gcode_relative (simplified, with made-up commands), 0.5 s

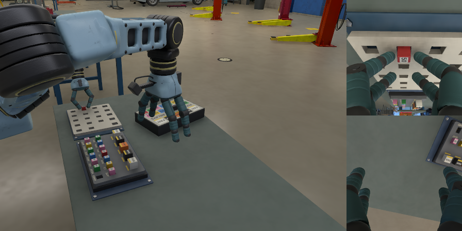R 332 -396 274, 0 0 -100, 0 100 0, 112, tips 19 -66 131, 19 66 131, -19 66 131, -19 -66 131. L 454 331 27, -14 -44 -89, 95 -30 0, 26, tips 19 21 131, 19 -21 131, -19 -21 131, -19 21 131. Base. Camera -57 -840 599, 61 64 -46, 73 -68 2

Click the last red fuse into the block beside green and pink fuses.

T2 G91 G1 X-0.9 Y-1.3 Z0.4 A0.0 B0.0 C0.0 S26.2
